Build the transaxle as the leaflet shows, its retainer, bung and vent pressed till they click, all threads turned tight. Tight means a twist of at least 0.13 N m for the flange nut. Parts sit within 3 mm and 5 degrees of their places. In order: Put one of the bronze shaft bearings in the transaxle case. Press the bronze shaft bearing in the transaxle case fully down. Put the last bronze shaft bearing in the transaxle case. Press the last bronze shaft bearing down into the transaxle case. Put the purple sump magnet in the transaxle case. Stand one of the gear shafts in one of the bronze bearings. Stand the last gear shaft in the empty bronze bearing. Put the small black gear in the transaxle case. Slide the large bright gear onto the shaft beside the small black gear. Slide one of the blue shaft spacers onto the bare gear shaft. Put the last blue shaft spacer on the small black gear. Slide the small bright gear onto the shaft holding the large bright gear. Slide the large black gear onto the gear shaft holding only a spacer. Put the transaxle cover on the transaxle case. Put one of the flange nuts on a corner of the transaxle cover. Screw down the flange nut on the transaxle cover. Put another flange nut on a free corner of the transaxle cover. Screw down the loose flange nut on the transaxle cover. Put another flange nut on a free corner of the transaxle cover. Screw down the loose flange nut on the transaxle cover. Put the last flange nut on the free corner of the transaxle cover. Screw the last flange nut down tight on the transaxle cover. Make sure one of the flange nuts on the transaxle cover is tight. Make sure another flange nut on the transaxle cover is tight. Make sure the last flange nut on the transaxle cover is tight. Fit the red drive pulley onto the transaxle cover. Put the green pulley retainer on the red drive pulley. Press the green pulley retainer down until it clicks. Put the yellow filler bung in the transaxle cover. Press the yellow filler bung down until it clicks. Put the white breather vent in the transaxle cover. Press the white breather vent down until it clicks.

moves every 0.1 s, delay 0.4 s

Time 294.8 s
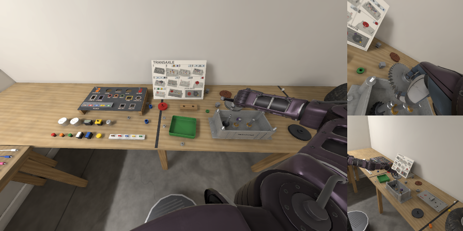C549 R585619366507599511551487585019t514520604i512566605m505538553r491536547l482535543e600553288 E480550

R502519496
R498514500
R498508500
R499503499
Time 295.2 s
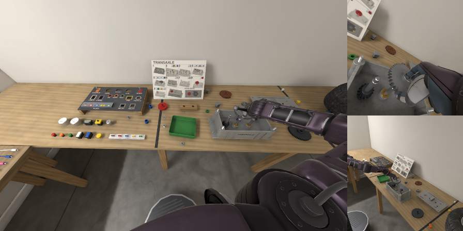C549 R597624356507599511551487585019t513520604i512567605m505538553r491536547l482535543e606552276 E480550

R499501498
hold
hold
hold
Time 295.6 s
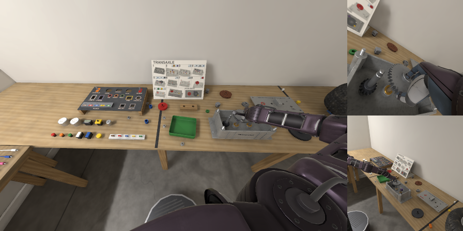C549 R597630355507599511551487585019t513520604i512567605m505538553r491536547l482535543e605552278 E480550

hold
hold
R499496500
hold
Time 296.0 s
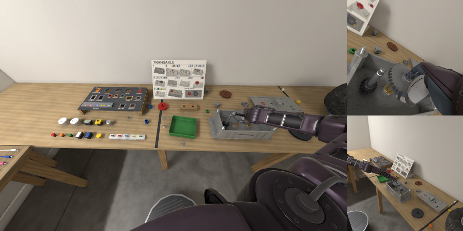C549 R597631355507599511551487585019t513520604i512567605m505538553r491536547l482535543e605553278 E480550

hold
hold
hold
hold
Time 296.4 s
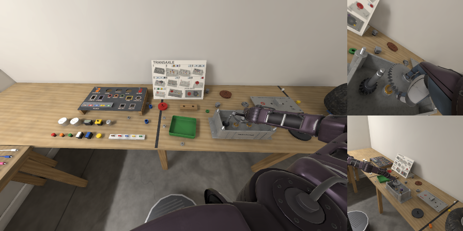C549 R597631356507599511551487585019t513520604i512567605m505538553r491536547l482535543e605553279 E480550

hold
R498503498502500498500
R497509497503500497500
R497510497
R498507498
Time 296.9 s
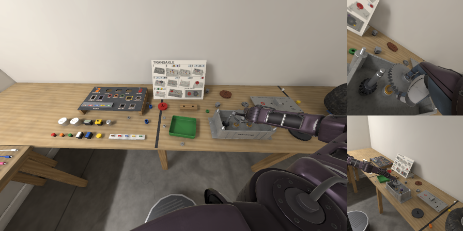C549 R597631356507599511551487585019t513520604i512567605m505538553r491536547l482535543e605553279 E480550

R499504498
R499502499501500499500
R499500499
hold
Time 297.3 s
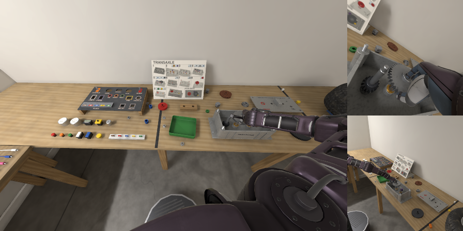C549 R596635355509599513551485585019t513520604i512567605m505538553r491536547l482535543e604553280 E480550

hold
hold
R499498499500500500500t501522493i503472492
Rt500501500i500499500
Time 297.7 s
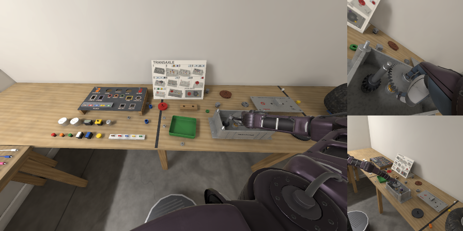C549 R596637355509599513551484585019t513520604i512567605m505538553r491536547l482535543e603554282 E480550

R498498499t500498500i500503500
Rt500498499i501505500
Rt500488500i500507500m500499503r500500501l500500501
Rt500491500i500502500m500500505r500500503l500498504
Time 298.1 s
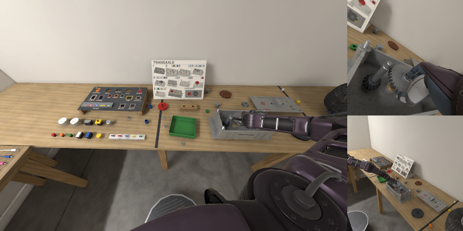C549 R597637355509599513551485585020t513519604i512566605m505538553r491536547l482535543e603554282 E480550

Rt500494501i500498501m500500505r500497504l500499503
Rt500499501m500500505r500498505l501499505
R499495499m500499504r500500503
R499489499m500499503r500500503l501499503
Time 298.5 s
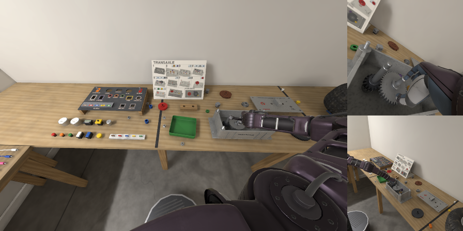C549 R597637355509599513551484585026t513515604i512570605m505537554r491536547l482535543e604554282 E480550

R499483500m500500502l500500501
R499481500r500500502l500500501
R499483499r500500502l500500501
R499486500r500500501
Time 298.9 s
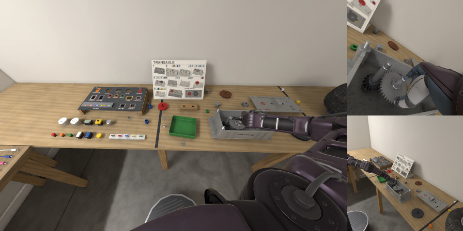C549 R597636355509599513551484585030t513510605i512569606m505537560r491534553l482533548e604554282 E480550

R499491500
R499495500
hold
hold
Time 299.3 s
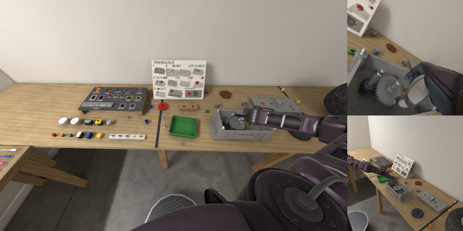C549 R597629355509599513551484585030t513510605i512568606m505537562r491534555l482533550e605552278 E480550

hold
hold
hold
R499501500
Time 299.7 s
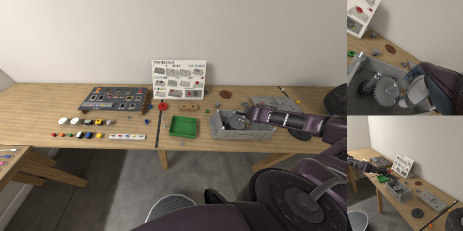C549 R597627355509599513551484585030t513510605i512568606m505537562r491534555l482533550e606552277 E480550

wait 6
Ri501501500m500500501
Rt500495501i502506501m500500510
Rt500488500i504514500m499512529
Rt500483499i505517499m499531539
Rt500485498i505514498m500549531
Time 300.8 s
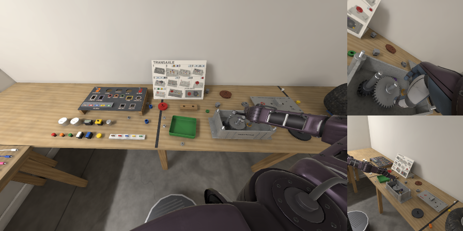C549 R597627355509599513551484585030t513510605i512568606m505537562r491534555l482533550e606552277 E480550

Rt500490498i504508498m501536514
Rm501525502
Ri501501500
hold
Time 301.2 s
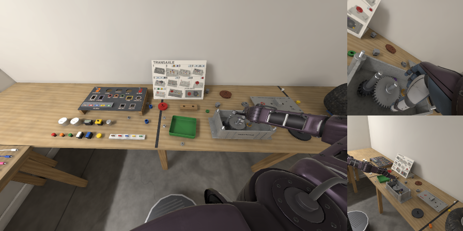C549 R597627355509599513551484585061t512496605i517585606m504555598r491534555l482533550e606552277 E480550

hold
R499492500t500504501i500498501m500497500
R499485500t500516501i500486501m500488500
R499484499m500488500
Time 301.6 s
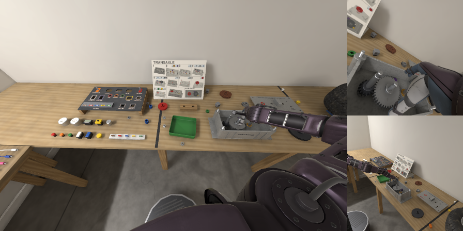C549 R597627355509599513551484585080t512490603i520589605m505588605r491534555l482533550e606552277 E480550

R499488499t500512500i500489500m500488500
R499493500t500511500i500491499m500488500
R499496500t500507500i500491500m500489500
Rt500506500i500496500m500495500
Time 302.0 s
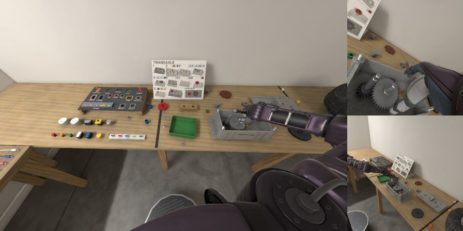C549 R597624355509599513551484585069t513499605i520580606m505582605r491534555l482533550e606551276 E480550

Rt500505500i500499500
Rt501518497i500492499m500493498r500500498l501500499
Rt500507499i500495499m500495499r500500499l501500500
R499499500t500496500i500499500m500499500r500500501 B501500500
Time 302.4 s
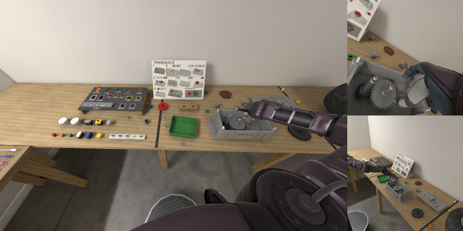C549 R597621355509599513551484585044t513511605i520568605m505568605r491534555l482533550e607551274 E480550

Rl500500501 B508505500
Rr500500501 B521513500
B532521500
B536523501
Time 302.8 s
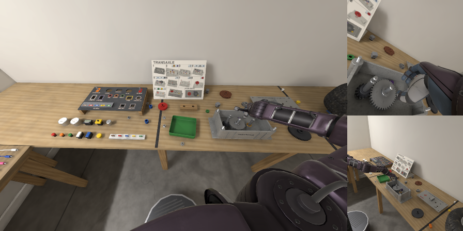C549 R597621355509599513551484585027t513522603i520562605m505563604r492534554l482533549e607551274 E480550

B532521501
B520513500
hold
hold
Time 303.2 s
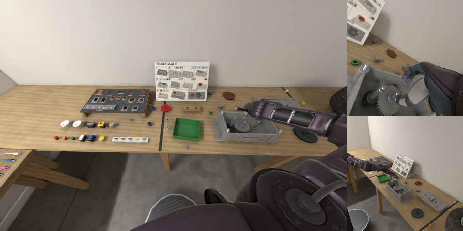C549 R596621356509599513551484585039t513514604i520565605m505565605r492534556l482533550e608551274 E480550

hold
hold
hold
hold
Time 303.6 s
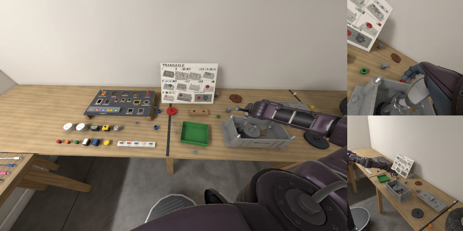C549 R598621355509599513551484585039t513513604i520565605m505565605r492534556l482533550e608551273 E480550

hold
hold
R488502500500497500500
R473504501499493500500
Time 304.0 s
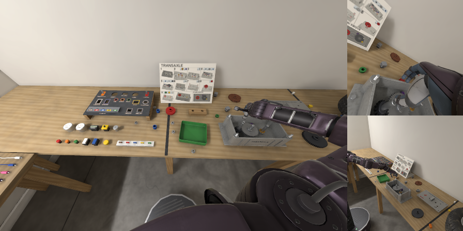C549 R597621355509599513551484585039t513513604i520565605m505565605r492534556l482533550e607551274 E480550

R458506502498488500500
R448508503498485500500
R444510503498485500500
R443510503498484500500
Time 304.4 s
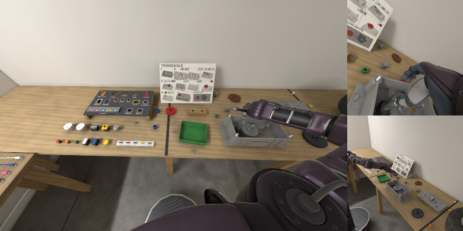C549 R593621356509599513548484586039t513513604i520565605m505565605r492534556l482533550e606551275 E480550

R443510503498484500500
R444510503498484500500
R443509503498484500500
R443509503498484500500e478508529
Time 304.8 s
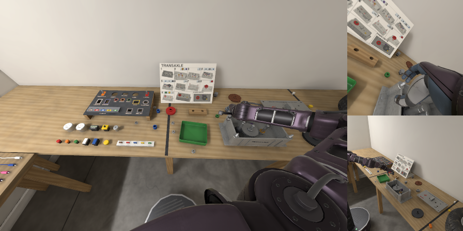C549 R572625357506599512529487595039t513513604i520565605m505565605r492534556l482533550e604553283 E480550

R443510502498484500500e475506530
R443510503498484500500
R442510503498483500500
R443509503498484500500
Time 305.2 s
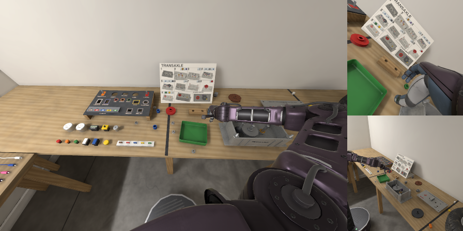C549 R548629358504599510506490599039t513513604i520565605m505565605r492534556l482533550e596557294 E480550

R444509502498484501500
R443509502498484501500e463506524
R443509502498484500500
R443509502498484500500
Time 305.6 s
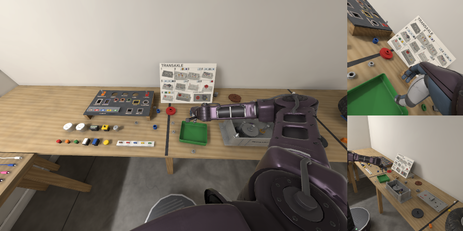C549 R524634359502600507481493598039t513513604i520565605m505565605r492534556l482533550e585560307 E480550

R443509502498484500500
R445509502498484500500e455504515
R447509502499485500500e455502512
R451508502499486501500e456502509
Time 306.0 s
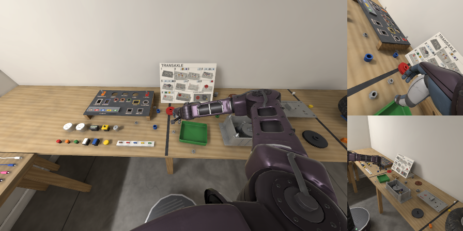C549 R500638360501600504459497591039t513513604i520565605m505565605r492534556l482533550e569564317 E480550

R460508501499489501500
R469508501499491500500
R482509500
R492508499500498500500
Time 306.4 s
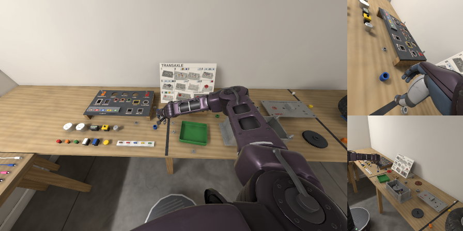C549 R477643361500600502439499580039t513513604i520565605m505565605r492534556l482533550e550566323 E480550

R497507498
R499504499
hold
R500500499
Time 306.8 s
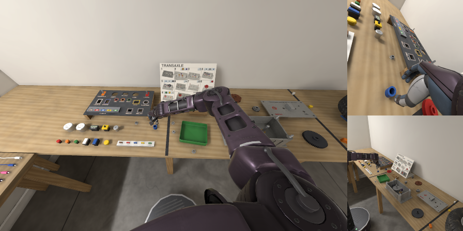C549 R466647362500600500431500573039t513513604i520565605m505565605r492534556l482533550e537567324 E480550

hold
hold
hold
hold
hold
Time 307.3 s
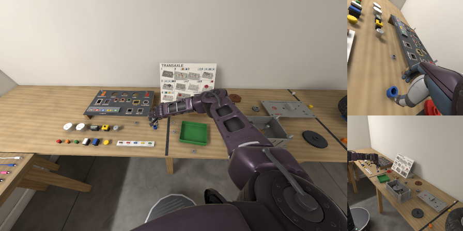C549 R466648362500600500431500572039t513513604i520565605m505565605r492534556l482533550e535569324 E480550

R499499498
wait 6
R500507499
R501516499
R500520499
R500519499
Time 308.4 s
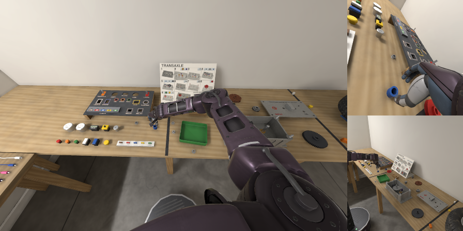C549 R466648362500600500431500572039t513513604i520565605m505565605r492534556l482533550e535569324 E480550

R500515499
R499510499
R499506499
R500504499
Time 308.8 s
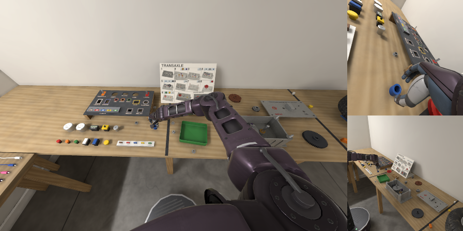C549 R466654362500600500431500572039t513513604i520565605m505565605r492534556l482533550e534573323 E480550

hold
hold
hold
Rt500505500i500495500m500496500
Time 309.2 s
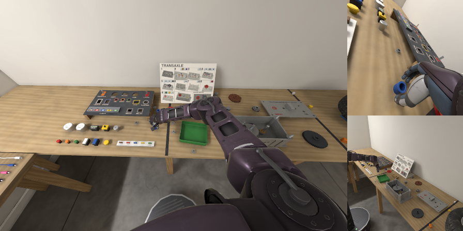C549 R466659362500600500431500572039t513513604i520565605m505565605r492534556l482533550e532576322 E480550

hold
Rt500505500i500495500m500496500
Rt500504500i500495500m500496500
Rt500504500i500495500m500496500
Ri500495500m500496500
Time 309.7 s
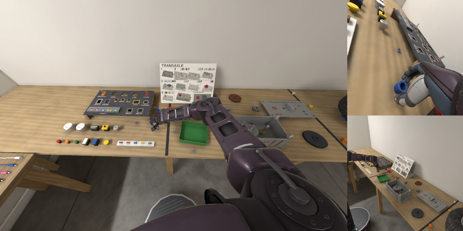C549 R466659362500600500431500572035t513515604i520563605m505563605r492534556l482533550e532577322 E480550

Rt500504500i500495500m500496500
Rt500499500i500501500m500496500
Ri500501500m500496500
Rt500503499i500497499m501500500
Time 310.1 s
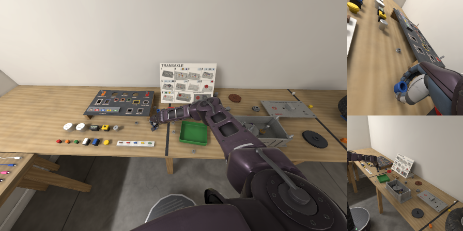C549 R466659362500600500431500572025t513520604i520557605m505558605r492534556l482533550e532577322 E480550

Rt501510498i500494499m500499499r500500498l500500498
Rt500508498i500496499m500500499
Rt500507499m500498499r500500497
Ri499496499l501500498
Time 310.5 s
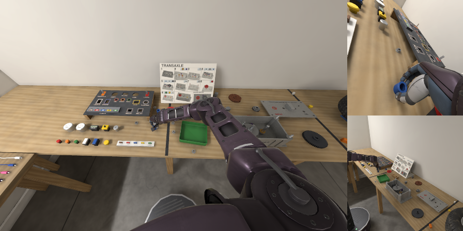C549 R466659362500600500431500572024t513519605i520557606m505555605r492534556l482533550e532577322 E480550

Rt501506499m500497499r500500498
Rt501507499r500500498l501501498
Rr500500498l500500498
R499493499t502507499i499495499r500500498l500500498
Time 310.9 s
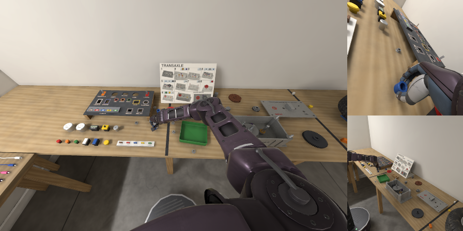C549 R466659362500600500431500572022t512521604i521555605m505556605r492534553l482533548e532577322 E480550

R500482499r500501498l500501498
R507471498500502500500t501508498e516479507
R517462497500506500500r500501499
R532464496500511500500m500497499r500501499l500501499
R544476496500515500500t501509498i499494498
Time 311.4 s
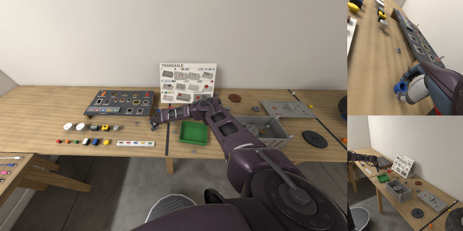C549 R466658362500600500431500572022t512521604i520555605m505556605r492534551l482533546e532576322 E480550

R551485496500518500500r500501498
R553489495500519500500l500500499e544493489
R554489495500519500500e542491487
R553489495500518500500e539492485
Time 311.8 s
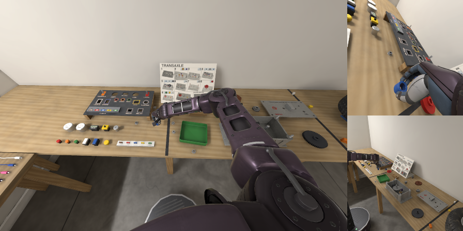C549 R474645361500600500438500578021t513521604i520555606m505556605r492535549l482534544e544568324 E480550

R554489495499519500500e539492482
R554490495499519500500e536491481
R554490495500519499500
R553489495500519499500
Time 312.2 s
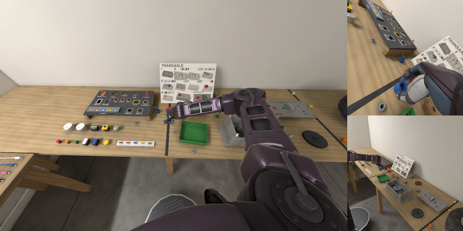C549 R496640360499600500461499592021t513521604i520555605m505556605r492536547l482535543e563565319 E480550

R553489495500519499500
R553490495500519500500
R554490496500519500500
R554490496500519500500
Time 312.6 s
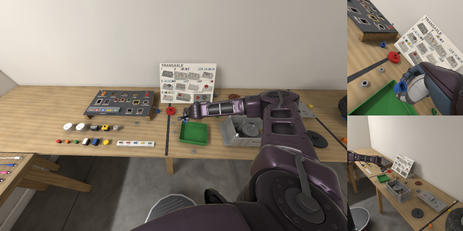C549 R519635358499600500488500599021t513521604i520555605m505556605r492536547l482535543e579561311 E480550

R553489495499519499500
R553489495500518499500
R553489496500519500500
R553489496500519500500
